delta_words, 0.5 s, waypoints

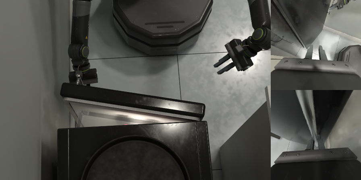R -223 1716 500, 11 66 -74, -99 0 -14, 12. L 293 1545 568, -64 72 -27, -38 1 92, 20. Camera 2214, -1 95 30, 100 2 0

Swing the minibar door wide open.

R right 39 away 89 ccw 5 close 12 L right 0
